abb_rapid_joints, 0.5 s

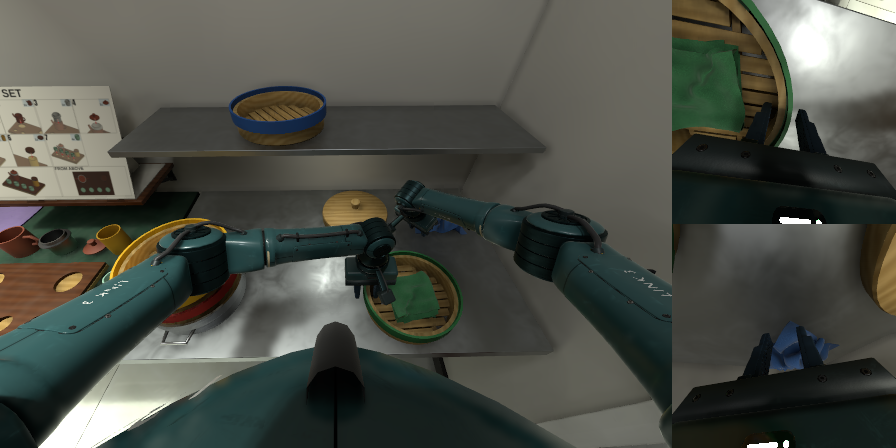R joints 68 18 -94 46 -130 67 -88, 640 -259 45, 30 -37 -88, 76 65 -1, 35. L joints 63 -1 -92 71 65 -80 76, 418 -77 48, 0 -1 -100, -1 100 -1, 35. Torso joints 482. Base. Head 0 46. Camera 110 0 611, 70 0 -72, 0 -100 0
T_ROB_R: MoveAbsJ [67.8,18.1,-93.6,46.3,-129.6,66.5,-88.0], vmax, fine, tool0;
T_ROB_R: g_MoveTo 34.8;
T_ROB_L: MoveAbsJ [62.8,-0.9,-92.1,71.3,64.8,-79.9,75.7], vmax, fine, tool0;
T_ROB_L: g_MoveTo 35.1;
Set_torso [482.3];
Set_base [0.0,0.0,0.0];
Set_head [-0.1,45.8];

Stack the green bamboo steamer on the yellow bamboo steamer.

T_ROB_L: MoveAbsJ [62.1,-1.1,-92.7,70.7,63.8,-78.9,75.7], vmax, fine, tool0;
Set_base [0.1,0.0,0.0];
Set_head [0.1,45.7];
